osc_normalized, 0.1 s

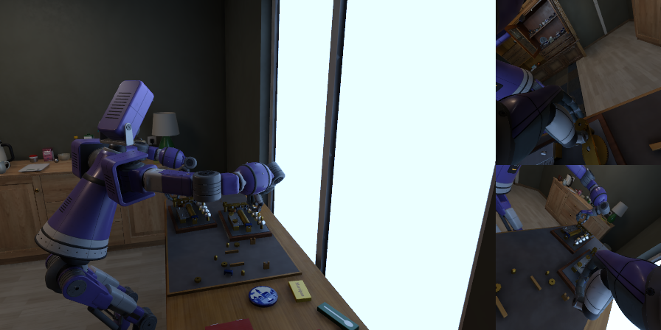R 472 -428 205, 0 0 -100, 18 98 0, 0, tips 17 40 106, 19 51 107, 6 43 68, -10 41 61. L 464 203 96, 2 -1 -100, 95 -30 2, 25, tips 15 -27 124, 24 -67 125, 6 -67 125, -10 -43 56. Base. Camera -410 -1273 748, 68 68 -27, 71 -70 0

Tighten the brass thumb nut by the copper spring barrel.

[0.000, 0.000, 0.000, 0.000, 0.000, 0.000, 1.00, 0.000, 0.000, 0.000, 0.000, 0.000, 0.000, 0.000, 0.000, 0.000, 0.000, 0.000, 0.000, -0.003, 0.001, 0.001, -0.006, 0.002, 0.313, 0.41, 0.000, 0.000, 0.000, 0.000, 0.000, 0.000, 0.000, 0.000, 0.000, 0.000, 0.004, 0.020, 0.000, 0.000, 0.000]
